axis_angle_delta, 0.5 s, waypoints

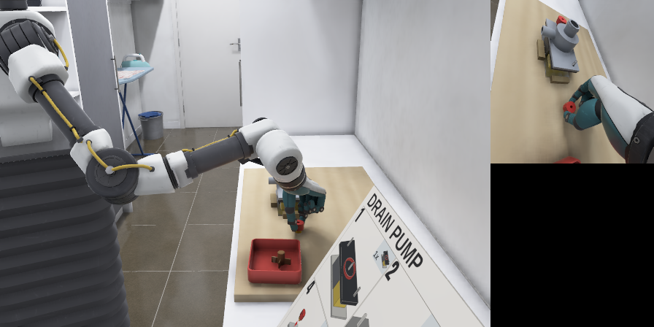R 518 -431 933, 0 0 -100, 86 52 0, 8, tips 15 30 124, 15 64 125, 7 44 71, -10 40 63, -21 40 56. Base. Camera 80 -1206 1390, 35 87 -33, 92 -38 -3

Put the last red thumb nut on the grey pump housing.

position: 0.6 1.2 2.9; gripper: 0.0; thumb: 0.1 1.4 -0.4; index: 0.2 -1.4 -0.4; middle: 0.0 0.0 -0.5; ring: 0.0 0.0 -0.4; little: 0.0 0.1 -0.4
base: 0.0 0.0 0.0
